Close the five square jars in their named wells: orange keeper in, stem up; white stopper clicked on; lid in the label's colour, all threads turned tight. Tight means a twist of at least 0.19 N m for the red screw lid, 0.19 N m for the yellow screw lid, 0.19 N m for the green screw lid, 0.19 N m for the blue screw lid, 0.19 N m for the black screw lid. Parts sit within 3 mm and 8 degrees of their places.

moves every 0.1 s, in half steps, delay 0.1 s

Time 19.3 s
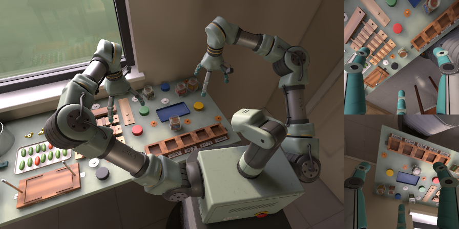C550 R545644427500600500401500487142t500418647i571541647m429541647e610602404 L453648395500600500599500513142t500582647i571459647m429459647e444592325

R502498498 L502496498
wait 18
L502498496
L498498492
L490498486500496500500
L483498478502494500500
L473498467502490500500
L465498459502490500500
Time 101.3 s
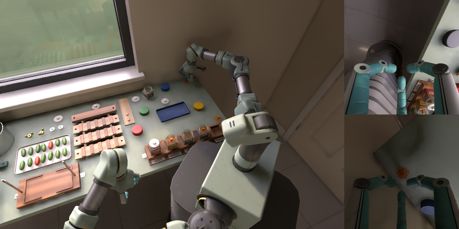C550 R531717525491597524432512427026t500479633i518510632m482511633e590651465 L459698327501600500409501541025t500520633i518490633m482490633e437663264

R498544510t500503499i497499499m503498498
R496546510t500503500i498499501m502499500
R496538508t500502499i498499499m503498498
R498526504t500502501i498499501m502499501
R500514500t500504500i496498500m504498500
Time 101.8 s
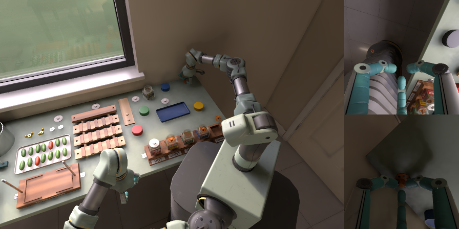C550 R531726528491597524432512428018t500483632i515509632m485508632e587655466 L459698327501600500409501541025t500520633i518490633m482490633e437663265

Rm503498501
R500500498t500504500i496497500m504498500
R500496498t500504500i496497500m504498500
Rt500504500i496497500m504498500
Rt500501499i498499499m502499499
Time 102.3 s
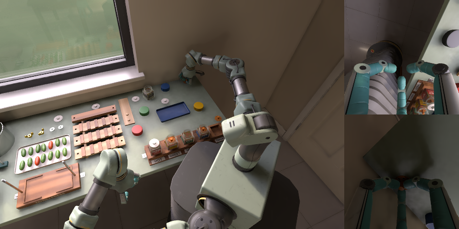C550 R531727528491597524431512428010t500487633i511506633m489506633e587656466 L459698327501600500409501541025t500520633i518490633m482490633e437663264

Rt500503496i495497495m505497495
R502494496t500505495i491495492m509495492
R502476492500498500500
R500454484m507496495
R483436462498494498500t500503499i495497496m504498498
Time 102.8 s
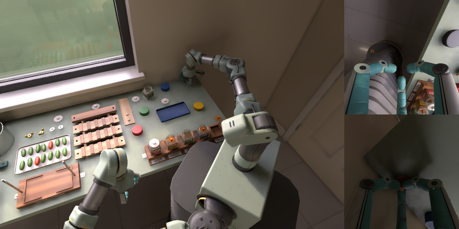C550 R531725527491597524432512428007t500488631i510506632m490506631e588654466 L459698327501600500409501541025t500520633i518490633m482490633e437663265

R462430437496492496500
R432440414492488494500
R411452400490486492500
R397462393490484492500
R395464389490482492500e420468494
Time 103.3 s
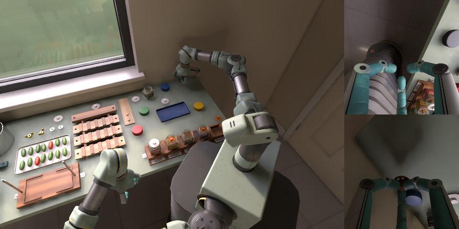C550 R516713510493598519439511421008t500488632i510506632m490506631e582648465 L459698327501600500409501541025t500520633i518490633m482490633e437663264

R395464389488482492500e410468490
R395466389488482494500e404468485
R395466389488482494500
R395466389488482494500
R395466389488482494500
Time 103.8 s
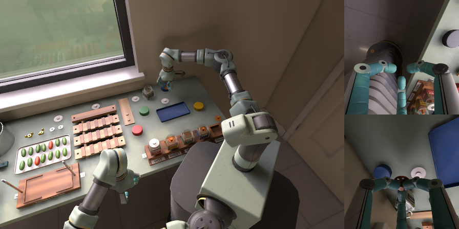C550 R493706486496599510451507413008t500488632i510506632m490506631e563641462 L459698327501600500409501541025t500520633i518490633m482490633e437663265

R397466389488482496500
R401468395490484496500 L502498498
R408472404490484496500
R432492426492488498500
R457510451494492500500
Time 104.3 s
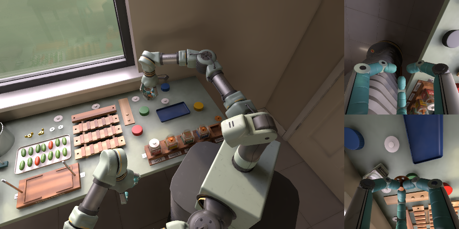C550 R472701464500600502462502407008t500488632i510506632m490506631e542637454 L458699327501600500409501541025t500520633i518490633m482490633e437663265

R481516477496496500500
hold
hold
R502498498
Rt500503498m503497498
hold
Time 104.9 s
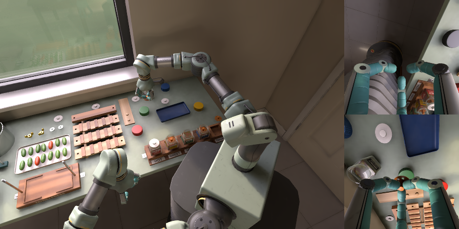C550 R469703461500600500464500407008t500488632i510506632m490506631e539639453 L459698327501600500409501541025t500520633i518490633m482490633e437663265

B500502497
B500505490
B499509483
B499513476
B499516470
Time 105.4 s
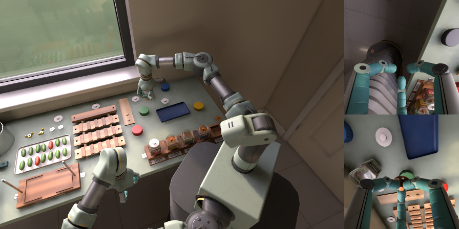C550 R473703462500600500461500408008t500488632i510506632m490505632e544639451 L458699329501600500410501544025t500520633i518490633m482490633e433663267

B499520463
B498523457
B498526451
B499529446
B499532440
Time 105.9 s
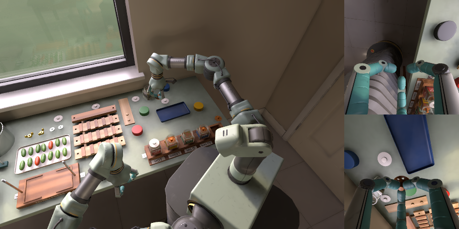C550 R490703464500600500447500415008t500488632i510506632m490505632e559639441 L454698335501600500418501558025t500520633i518490633m482490633e419663279

B499535435
B499537431
B499539427
B498541424
B498542421
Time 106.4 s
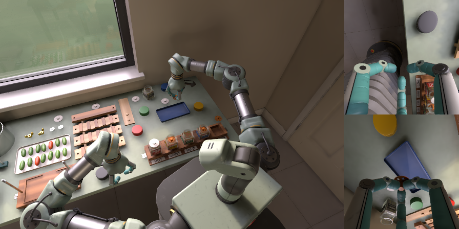C550 R517703462500600500427500432008t500488632i510506632m490505632e579639421 L450698346501600500436501577025t500520633i518490633m482490633e402663301

B499543419
B500545417
B499546415
B499545415
B499545415
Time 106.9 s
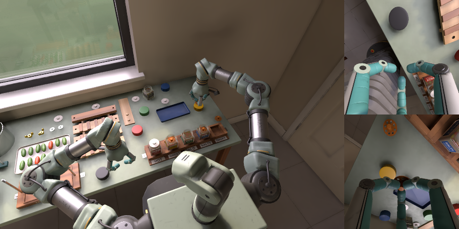C550 R549703449500600500409500458008t500488632i510506632m490505632e595639391 L449699360501600499462501593025t500520633i518490633m482490633e390663332

B499545416
B499545417
B499544419
B499542420
B499541423
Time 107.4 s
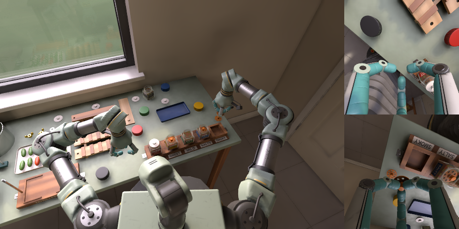C550 R575703428500600500401500488008t500488632i510506632m490505632e602639359 L452699373501600499493501600025t500520633i518490633m482490633e388663365

B499539427
B499537431
B499534436
B499532440
B499529445
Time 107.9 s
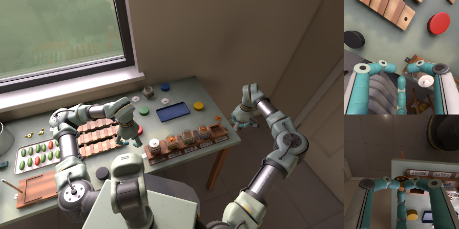C550 R591703404500600500401500514008t500488632i510506632m490505632e599639331 L458699384501600499519501598025t500520633i518490633m482490633e394663392

B499526451
B498523457
B498520463
B499517469
B500513476
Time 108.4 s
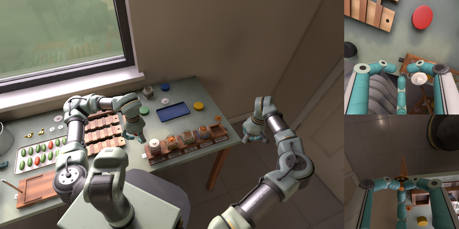C550 R598703387500600500405500530008t500488632i510506632m490505632e594639315 L464699389500600499535501594025t500520633i518490633m482490633e400663407

B499509483
B499505491
hold
hold
Ri495496495
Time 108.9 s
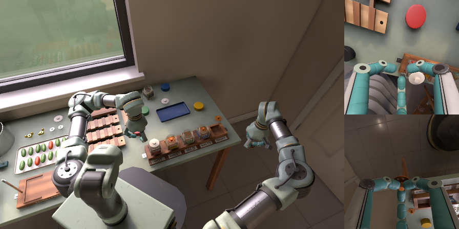C550 R599703383500600500406500534008t500488632i510506632m490505632e592639312 L465698390500600499539501592025t500520633i518490633m482490633e402663410

hold
hold
R480494501500498500500 L480500505500492500500
R460490507500496500500 L458502513500484500500
R430484516500494500500 L429504526502474500500
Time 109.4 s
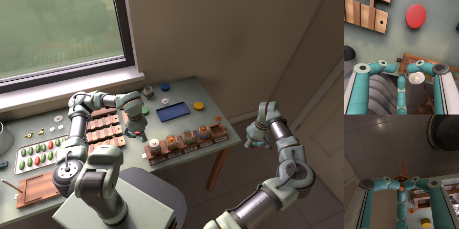C550 R598703383500600500406500534008t500487632i510505631m490505632e592639313 L464699391500600499537501593025t500520633i518490633m482490633e399663409

R405478522500492500500 L407508536502466500500
R383476527500490500500 L391510541502458500500
R369474531500488500500 L385510543502456500500
R363474532500488500500 L383508543502454502500
R363472534500488500500 L385510543502454502500
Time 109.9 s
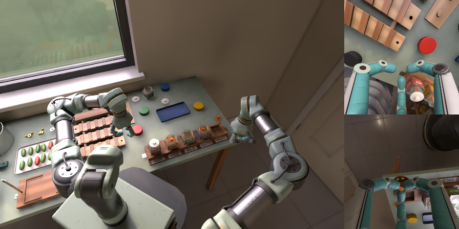C550 R575699389500600500404500527008t500487632i510505631m490505632e586635320 L443701399501600500510500600025t500520633i518490633m482490633e373664399

R365472532500488500500 L385510543502454502500
R365472532500488502500 L385510543504456500500
R363472532500488502500 L385508543504456500500
R365474530500488502500 L385508543504456500500
R371474529500488500500 L385508543502454502500
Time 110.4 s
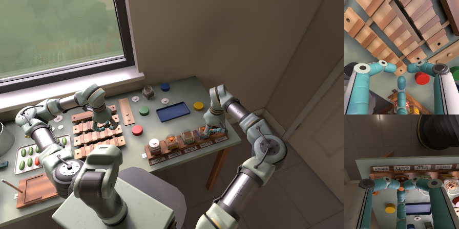C550 R545693397500600500402500518008t500487632i510505631m490505632e572631334 L417704410500600502476498597025t500520633i518490633m482490633e352660381

R385480527500490500500 L385508543502454502500
R415496520502492500500 L385508545504454500500
R450514511502494502500 L387510543504456500500
R478518503i495497497m504498498 L387508543504456500500
L387508541504456500500
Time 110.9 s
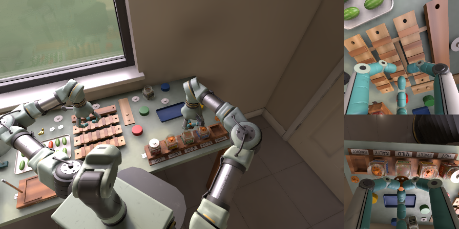C550 R525692402500600500401500512008t500487632i510505631m490505632e562631341 L392706420499600503444497583025t500520633i518490633m482490633e342655368

L385508543504454500500
L385510543504454500500
L385510543504454500500
L385510543504454500500
L385508543504456500500
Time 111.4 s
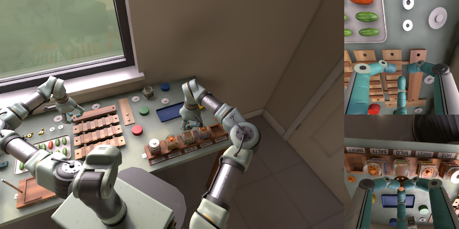C550 R524693402500600500401500511008t500487632i510505632m490506632e561632342 L366709430499600504419496559025t500520633i518490633m482490633e339652362

L385508543504456500500
L389508541504456498500
L395512539502458498500
L419520530502466500500
L447528521502476500500
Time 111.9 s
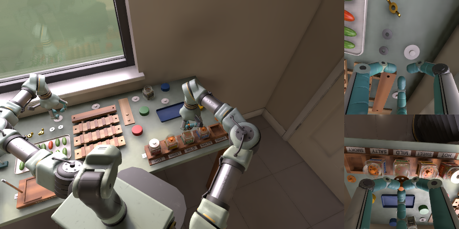C550 R524693402500600500401500511008t500487632i510505632m490506632e562632341 L340713440499600506404497527025t500520633i518490633m482490633e341654366

L476522509
hold
R500496496500500498500
hold
hold
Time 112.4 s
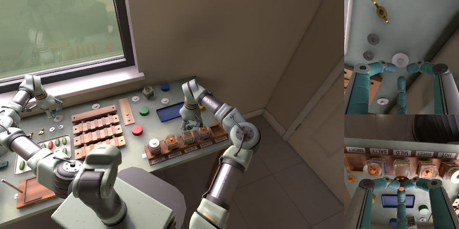C550 R525693402500600500401500511008t500487632i510505632m490506632e561631342 L337716442498600506402497522025t500520633i518490633m482490633e342655367

hold
hold
R502498494 L504496496
R504498494 L506496494
R506498494
hold
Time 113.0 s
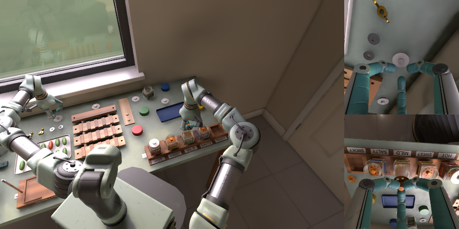C550 R525693402501600500401501511008t500487632i510505632m490506632e562631341 L338716442498600506403497522025t500520633i518490633m482490633e342655367

R502498496
hold
hold
R500498496 L500512498
L500530500500500502500i499500500
L500546500t500498499i496502498m504502498
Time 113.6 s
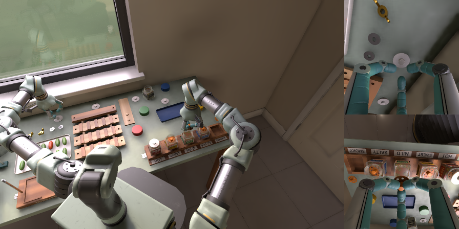C550 R525693402501600500401501511008t500487632i510505632m490506632e562631341 L338718442498600506403496522025t500520633i518490633m482490633e342655367

L500548500t500501500i499500500m501501500
L500540500t500498499i497502498m503502498
L500528500t500498501i498501501m502501501
L502514498502500500500t500496501i497502501m504502501
L500506496t500496501i497502501m503502501
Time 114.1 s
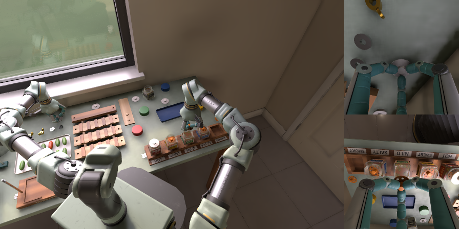C550 R525693402500600500401500511008t500487632i510505632m490506632e562631341 L337727443497600506403496522018t500518633i514491632m486492633e343657369

L500500496t500495500i496503500m504503500
Lt500495500i495503500m501501500
Ri496497497m504497497 Lt500499498i498501498m503502498
Lt500498497i495503496m506503495
Lt500496496i493504494m509505494
Lt500497498i496503497m505503497
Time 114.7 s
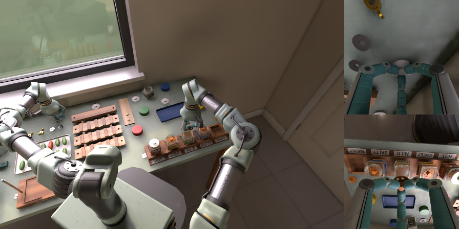C550 R525693402500600500401500511008t500487632i510505632m490505632e562631341 L337727442497600507403496522013t500516632i512493632m488493632e342657368

hold
R500506496500506500500 L502484496500498500500
R500520496500514500500 L502466496m505502497
R500528496500520500500 L504440490498492498500
R502528496500520502500 L508420484498482498500
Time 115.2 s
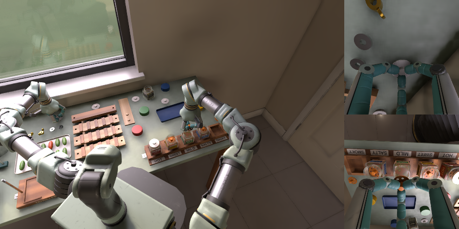C550 R525695402501600500401501516008t500487632i510505632m490505632e562633342 L337724442497600506402496521013t500515632i512493632m488493632e342656368

R502520496500516502500 L515412476496472496500
L519414470494464496500
L519436468492464496500
L517468474492468498500i495503496
L512492482494476498500i495502497e500508504
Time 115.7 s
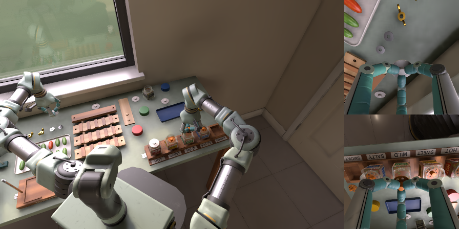C550 R525699402500600500403500525008t500487632i510505632m490505632e563635342 L341708437499600502400499499013t500515632i512493632m488493632e341653365

Le502512506
R500498498 L504498494
hold
hold
hold
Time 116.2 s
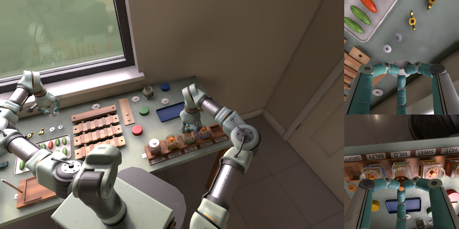C550 R525699402500600499403500524008t500487632i510505632m490505632e563636342 L342708436500600500400500491013t500515632i512493632m488493632e341654365

hold
R498508498
R496520500500500498500
R498532498
R498534498
R500530498
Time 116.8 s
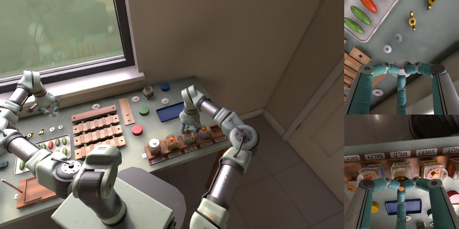C550 R525703402501600499403501525008t500487632i510505632m490505632e563638343 L342708436500600500400500491013t500515632i512493632m488493632e341654365

R500522498
R500512496
hold
hold
hold
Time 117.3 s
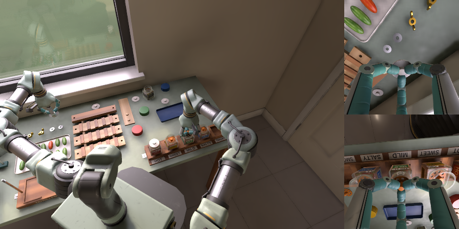C550 R524707402501600499403501524008t500487632i510505632m489505632e563640343 L342708436500600500400500491013t500515632i512493632m488493632e341654365

Rt500502499i498499499m502498499 L520496491500506500500
R500496498t500499500i499500500m501500500 L544494485500512500500
R502494498t500498500i501501500m499501500 L579490476500522500500
Rt500497500i503501500m498502500 L607488471500530500500
R502494496t500497500i504502500m497502500 L629486463500536500500
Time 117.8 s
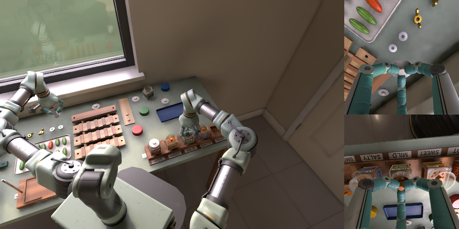C550 R524707402501600499403501524010t500486632i511506632m489506632e563640343 L350707434499600500400499500013t500515632i512493632m488493632e340653363

R500490496 L643486460500540500500
R500472496502504500500i503502500m497501500 L649484458500542500500i495503496m505503497
R502452498502508500500t500497500i504503500m496502500 L649484458500544498500t500496498i494504495m506503496
R516440504500520500500t500496500m496503500 L649484458500544498500i493504495m506504496
R530440513500532500500 L649484458500544498500
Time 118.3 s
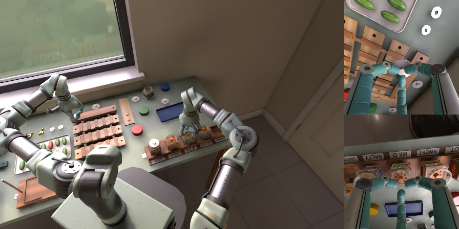C550 R525702402501600500404501527020t500482632i516509632m484508632e562636342 L382705425499600500405499530013t500515632i512493632m488493632e343655369

R546452519500544500500 L651484460500544500500i494503496m505503497
R555468523502550500500 L651484460500542500500t500497499i495503497m504502498e568536588
R561478524500554500500 L651486460498542500500e578532590
R561484524500554500500 L649484458498542498500e594522592
R561484524500554500500 L649484458500544498500t500497498i495503496
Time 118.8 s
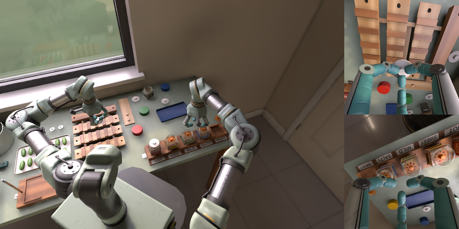C550 R537693408500600499421501562025t500479632i517510632m482510632e562633342 L418702416499600500421499562013t500515633i512493632m488494633e357662387

R557486524502552500500 L649484458500544498500
R548500519502546500500 L649484458500544500500e628498585
R536514513502536498500 L651484458500544500500e632490577
R520518505500522498500 L651484458500542500500e644488570
R510508500 L651484458500542498500e647486558
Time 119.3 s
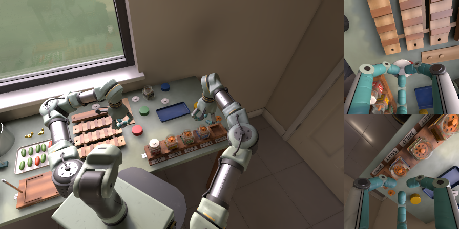C550 R546694412500600500444500583025t500479632i517510632m482510632e561635343 L447699409499600501443499582013t500515632i512493632m488493633e385661405

R502502496500504500500 L649486458500542498500e649480546
L649482458500544498500
L649484456500544500500
L647486456500544500500
L643486460500540498500
